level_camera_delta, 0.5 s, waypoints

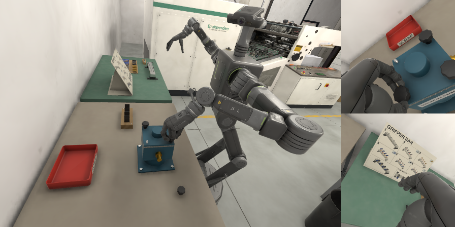R 73 275 1328, 0 100 0, -100 0 2, 96, tips 15 -12 123, 21 106 124, 4 106 125, -13 107 122, -28 104 102. L 66 456 528, 0 100 0, 96 0 28, 23, tips 15 -28 124, 24 -66 125, 6 -66 125, -10 -43 56, -22 -41 51. Base. Camera 641, 7 54 84, 99 -13 0

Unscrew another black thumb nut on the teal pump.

R500500500500500500500 L499499501499376499486t503480494i498510497m500508497r500500500l500500500 B500500500
